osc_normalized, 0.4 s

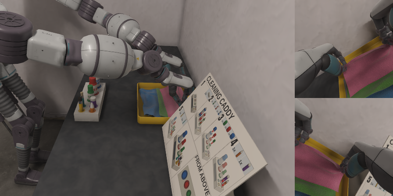R 931 -374 82, 23 1 -97, 97 -2 23, 0, tips 21 47 152, 29 60 154, 7 57 152. L 923 -177 78, 23 0 -97, -97 1 -23, 0, tips 24 -59 151, 30 -78 153, 5 -66 153. Base. Camera 716 -1167 611, 6 84 -54, 100 -4 6

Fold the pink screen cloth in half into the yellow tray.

[0.106, -0.004, -0.104, 0.000, 0.000, 0.000, 1.00, 0.000, 0.000, 0.000, 0.000, 0.000, 0.000, 0.000, 0.000, 0.000, 0.107, -0.004, -0.102, 0.000, 0.000, 0.000, 1.00, 0.000, 0.000, 0.000, 0.000, 0.000, 0.000, 0.000, 0.000, 0.000, 0.000, 0.000, 0.000]
